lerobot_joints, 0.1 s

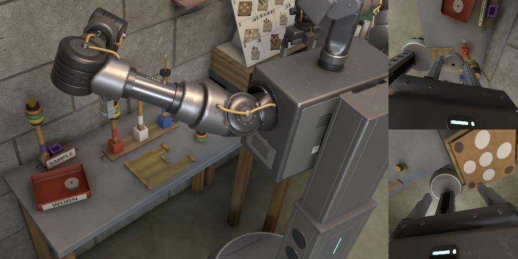R joints 144 26 -126 140 -49 25 -162, 358 -200 1045, 0 0 -100, 0 -100 0, 110. L joints 139 61 -138 115 -78 18 45, 428 462 997, 0 0 -100, 100 -2 0, 46. Torso joints 691. Base. Camera -554 767 1850, 62 -39 -68, -49 -87 6
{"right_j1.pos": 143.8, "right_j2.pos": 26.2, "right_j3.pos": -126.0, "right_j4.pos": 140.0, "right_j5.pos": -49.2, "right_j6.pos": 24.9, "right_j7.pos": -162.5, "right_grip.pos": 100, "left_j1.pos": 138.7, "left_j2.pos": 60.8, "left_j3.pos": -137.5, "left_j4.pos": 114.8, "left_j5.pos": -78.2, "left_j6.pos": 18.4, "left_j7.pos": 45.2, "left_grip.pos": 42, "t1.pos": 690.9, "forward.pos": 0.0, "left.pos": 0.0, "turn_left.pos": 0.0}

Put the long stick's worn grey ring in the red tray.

{"right_j1.pos": 143.9, "right_j2.pos": 26.2, "right_j3.pos": -126.0, "right_j4.pos": 140.0, "right_j5.pos": -49.2, "right_j6.pos": 25.0, "right_j7.pos": -162.5, "right_grip.pos": 100, "left_j1.pos": 136.0, "left_j2.pos": 65.2, "left_j3.pos": -140.6, "left_j4.pos": 108.5, "left_j5.pos": -77.5, "left_j6.pos": 14.4, "left_j7.pos": 28.5, "left_grip.pos": 35, "t1.pos": 690.9, "forward.pos": 0.1, "left.pos": 0.0, "turn_left.pos": 0.0}
